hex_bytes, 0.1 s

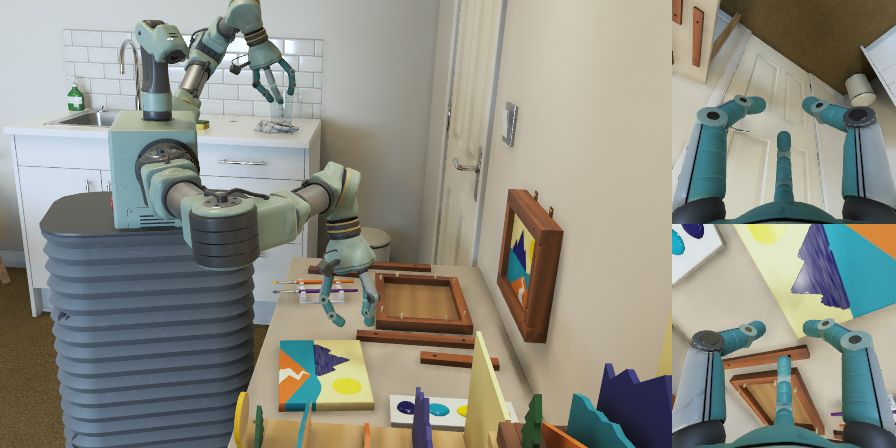R 60 509 1023, 20 97 -15, -53 24 82, 49, tips 0 -32 147, 28 16 147, -28 17 146. L -144 200 1704, 37 91 17, -84 24 49, 47, tips 0 32 147, 27 -16 146, -27 -16 146. Base. Camera 593, 1 31 95, 100 -4 0

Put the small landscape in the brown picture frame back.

8A978382B7AC8448C4A8E800800800800800800800800800800800800800800800AAE800800800800800800800800800800800800
